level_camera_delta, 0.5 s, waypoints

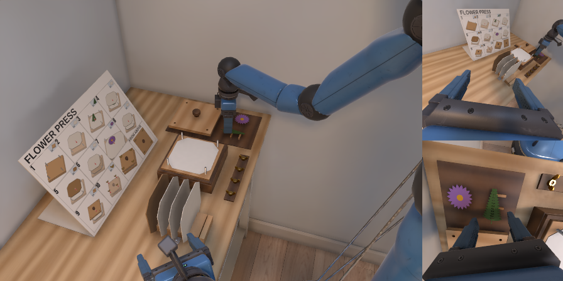R 54 908 1035, 0 100 -2, 0 -2 -100, 63. L -88 684 397, -39 50 77, 89 0 45, 94. Base. Camera 1757, 0 69 72, 100 0 0

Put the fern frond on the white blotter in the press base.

R501532497500500500500 L500500500 B500500500
